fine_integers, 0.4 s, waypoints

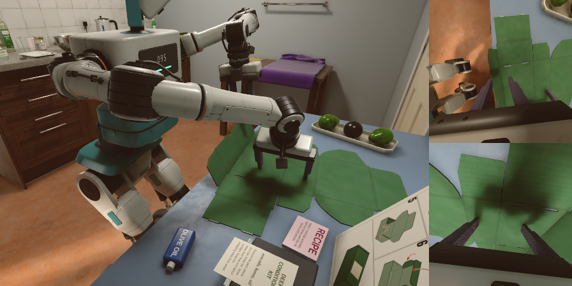R 560 -32 19, 1 51 -86, -100 1 0, 121. L 394 104 119, 16 2 -99, 99 -1 16, 44. Base. Camera 610 -674 438, -34 81 -48, 92 39 1
56011,-3238,1902,-19076,19319,5203,12081,39429,10443,11945,21573,21346,2004,4416,0,0,0

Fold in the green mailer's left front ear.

55786,-3219,312,-19243,19327,5129,12100,34306,18463,9699,22292,22182,2398,2940,2,-1,-6
